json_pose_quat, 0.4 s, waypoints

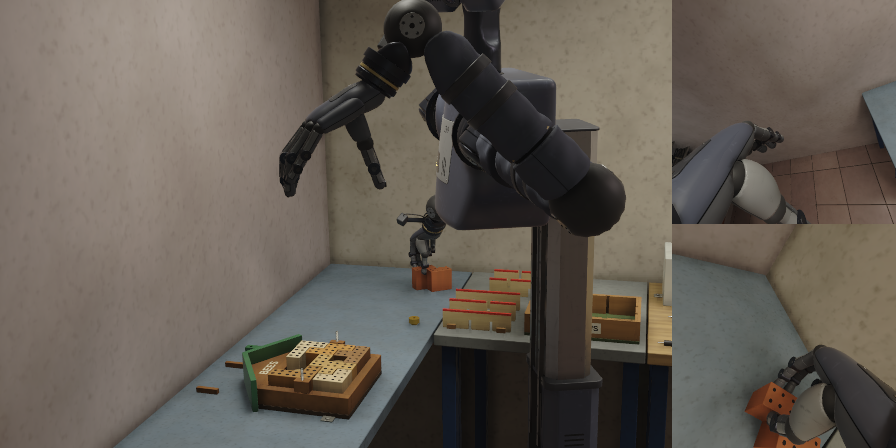R 60 -756 61, 0 0 -100, 25 -97 0, 27, tips 15 23 125, 24 65 126, 6 66 125, -10 41 66, -22 39 59. L 354 495 568, 0 0 -100, -100 0 0, 96, tips 15 12 123, 21 -106 124, 4 -106 125, -13 -107 122, -28 -104 102. Base. Camera 410 1638 797, -5 -97 -24, -100 6 -4
{"right": {"position": [0.060, -0.756, 0.061], "rotation": [0.001, 0.992, 0.124, -0.001], "gripper": 0.027, "thumb": [0.015, 0.023, 0.125], "index": [0.024, 0.065, 0.126], "middle": [0.006, 0.066, 0.125], "ring": [-0.010, 0.041, 0.066], "little": [-0.022, 0.039, 0.059]}, "left": {"position": [0.354, 0.495, 0.568], "rotation": [0.000, -0.707, 0.708, 0.000], "gripper": 0.096, "thumb": [0.015, 0.012, 0.123], "index": [0.021, -0.106, 0.124], "middle": [0.004, -0.106, 0.125], "ring": [-0.013, -0.107, 0.122], "little": [-0.028, -0.104, 0.102]}, "base": [0.000, 0.000, 0.000]}

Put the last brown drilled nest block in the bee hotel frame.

{"right": {"position": [0.059, -0.755, 0.089], "gripper": 0.011, "thumb": [0.018, 0.050, 0.117], "index": [0.022, 0.050, 0.122], "middle": [0.005, 0.056, 0.121], "ring": [-0.010, 0.041, 0.060], "little": [-0.021, 0.040, 0.055]}}
